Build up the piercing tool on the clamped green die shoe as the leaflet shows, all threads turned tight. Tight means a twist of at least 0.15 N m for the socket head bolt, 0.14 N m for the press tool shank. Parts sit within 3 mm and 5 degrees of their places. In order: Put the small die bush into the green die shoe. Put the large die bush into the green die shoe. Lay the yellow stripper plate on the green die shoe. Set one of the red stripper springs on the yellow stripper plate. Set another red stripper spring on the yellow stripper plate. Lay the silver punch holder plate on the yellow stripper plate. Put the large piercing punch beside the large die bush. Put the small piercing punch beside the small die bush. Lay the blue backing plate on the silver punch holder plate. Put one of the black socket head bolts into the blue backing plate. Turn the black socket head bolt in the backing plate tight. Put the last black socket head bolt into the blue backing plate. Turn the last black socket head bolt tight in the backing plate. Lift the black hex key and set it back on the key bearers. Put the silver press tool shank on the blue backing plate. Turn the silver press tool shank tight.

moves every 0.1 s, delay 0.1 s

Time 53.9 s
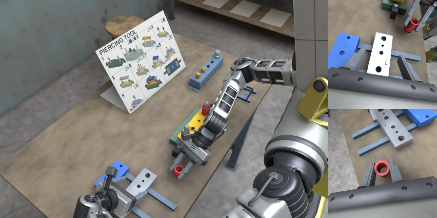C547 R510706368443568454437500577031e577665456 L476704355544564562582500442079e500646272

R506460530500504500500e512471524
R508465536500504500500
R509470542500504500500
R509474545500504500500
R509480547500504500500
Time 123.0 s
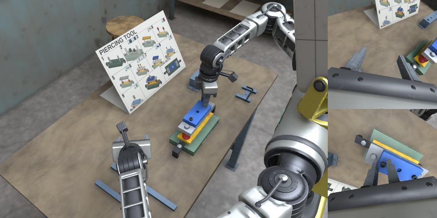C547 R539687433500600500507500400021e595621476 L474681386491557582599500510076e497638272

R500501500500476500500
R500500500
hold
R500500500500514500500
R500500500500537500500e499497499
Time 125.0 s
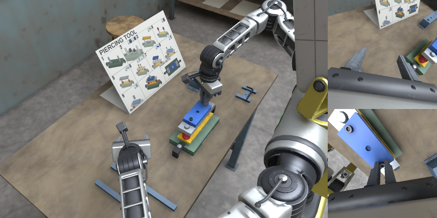C547 R538687432500600500463500593011e595618476 L474681386491557582599500510076e497638272

R501500501499561500500e499495498
R501500500499561500500
R501500500500561500500
R501500500500561499500
R501500500499561499500e500496499
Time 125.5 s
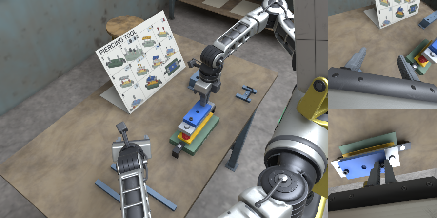C547 R538687433499600500567500574011e595616475 L474681386491557582599500510076e497638272

R501500500499561500500
R501500500500561500500
R501500500500561500500
R501500500500561500500e500494499
R500500500500548500500
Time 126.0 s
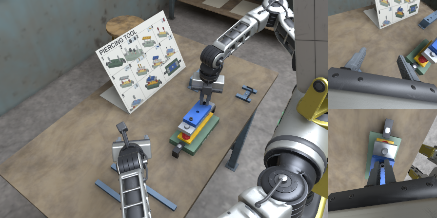C547 R538687433499600500596501472011e595615475 L474681386492557582599500510076e497638272

R500500500500524500500
hold
hold
R500500500500500500510
hold
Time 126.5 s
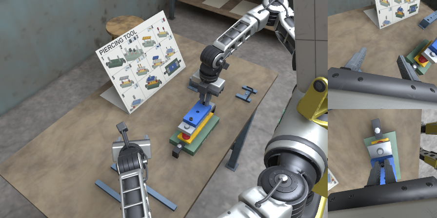C547 R538687433500600500582501442011e594613474 L474681386491557582599500510076e497638272

hold
hold
R500500500500496500500
R500500500500475500500
R500500500500453500500
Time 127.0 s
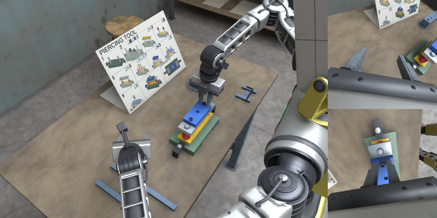C547 R539687433500600500585500448021e594613474 L474681386491557582599500510076e497638272

R500500500500442500500e501502501
R500500500500439500500
R500500500500438500500
R500500500500439500500
R500500500501439500500e499502500
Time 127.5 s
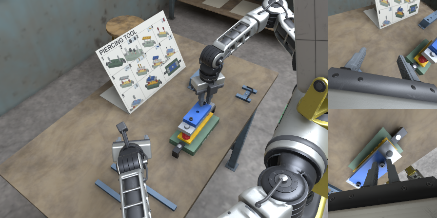C547 R539687433500600500587500550021e595616475 L474681386491557582599500510076e497638272

R500500500501439501500
R500500500500439500500
R500500500500439500500e500501500
R500500500500439500500
R500500500500439500500
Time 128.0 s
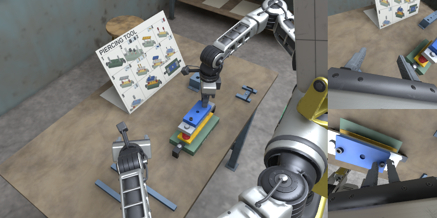C547 R538687433500600500493500600021e595617475 L474681386492557582599500510076e497638272

R500501500500439500500
R500500500500439500500e501502501
R500500500500439500500
R500500500500439500500
R500500501500439500500e500501500
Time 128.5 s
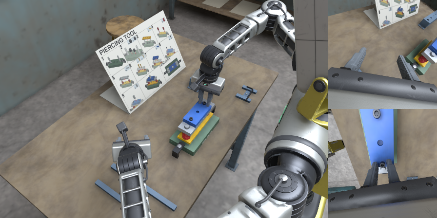C547 R538687432500600500407500537021e595619476 L474681386491557582599500510076e497638272

R500500501500439500500
R500500500500439501500
R500500500500439500500
R500500500501439500500e499501500
R500500499501439500500
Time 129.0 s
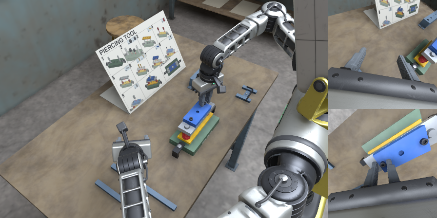C547 R539687433500600500426500432021e595621476 L474681386491557582599500510076e497638272

R500500499500439500500
R500500500500439500500e500501500
R500500501500439500500
R500500500500443500479
R500500500500464500500
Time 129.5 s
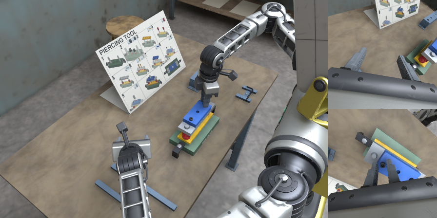C547 R539687433500600500529500404020e595621476 L474681386491557582599500510076e497637272

hold
R500500500500498500500
R500500500500504500500
R500500500500525500500e499497499
R500500500500548500500
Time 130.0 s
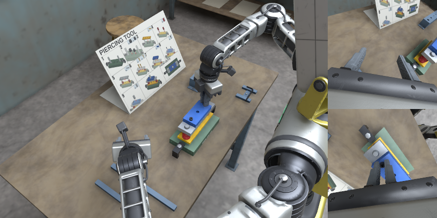C547 R539687433500600500543500410012e595622476 L474681386491557582599500510076e497637272

R500500500500559500500
R500500500500560500500e499497499
R500500501500561500500
R500500501500561500500
R500500501500561500500e499497499
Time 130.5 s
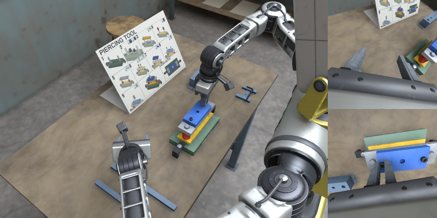C547 R539687432500600500441500419012e595620476 L474681386492557582599500510076e497638272

R500500501500561500500
R500500501500561500500
R500500501500561500500e501496500
R501500501500561500500
R501500501500561500500
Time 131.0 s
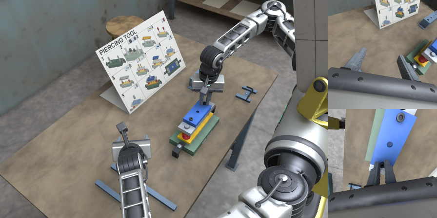C547 R538688432500600500402500518012e595619476 L474681386491557582599500510076e497638272

R501500501500561500500
R501500501500562500500e501496500
R501500501500562500500
R501500501500561500500
R501500501500561500500e501496500
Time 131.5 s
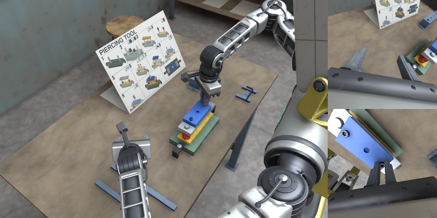C547 R538688432500600500474500596012e595618476 L474681386491557582599500510076e497638272

R501500501499561500500
R501500500499561500500
R501500500500561499500e499496499
R501500500500561499500
R501500500500561500500
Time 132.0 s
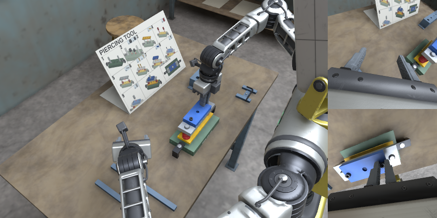C547 R538688433500600500575500566012e595616475 L474681386491557582599500510076e497638272

R501500500500561500500e500495499
R501500500499561500500
R501500500499561500500
R500500500499557500500e499494498
R500500500500536500500
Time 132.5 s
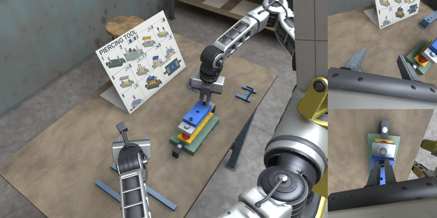C547 R538688433499600500592501461012e595615475 L474681386492557582599500510076e497638272

R500500500500514500500
hold
hold
R500500500500499500510
R500500500500499500509
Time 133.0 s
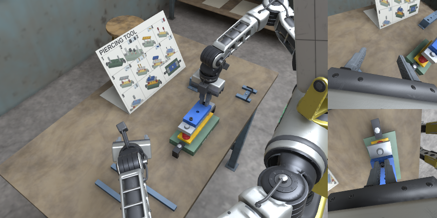C547 R538688433499600500582500442012e594613474 L474681386491557582599500510076e497638272

hold
hold
R500500500500496500500
R500500500500476500500
R500500500500453500500
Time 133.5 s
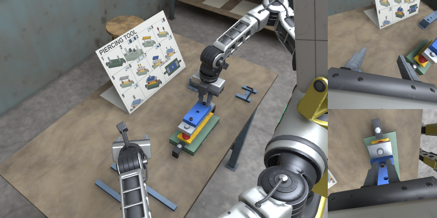C547 R539688433499600500583500444021e594613474 L474681386491557582599500510076e497638272

R500500500500441500500
R500500500501439500500
R500500500501439500500e499502500
R500500500500439500500
R500500500500439500500
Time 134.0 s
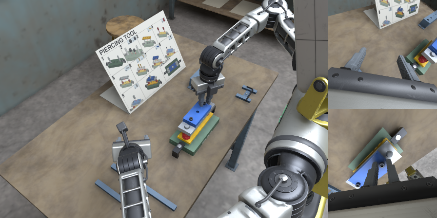C547 R539688433500600500587500550021e594616475 L474681386491557582599500510076e497638272

R500500500500439500500
R500500500500439500500e500501500
R500500500500439500500
R500500500500439501500
R500500500500439500500
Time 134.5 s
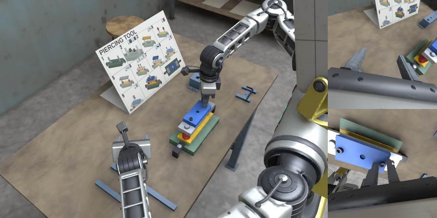C547 R538688432500600500493500600021e595617475 L474681386492557582599500510076e497638272

R500500500500439500500e501501501
R500500500500439500500
R500500500500439500500
R500500500500439500500e501501501
R500500500500439501500
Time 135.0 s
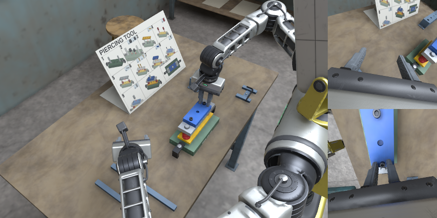C547 R539688433500600500412500547021e595619476 L474681386491557582599500510076e497638272

R500500500500439501500
R500500500501439500500
R500500500501439500500e498500499
R500500500500439500500
R500500500500439500500
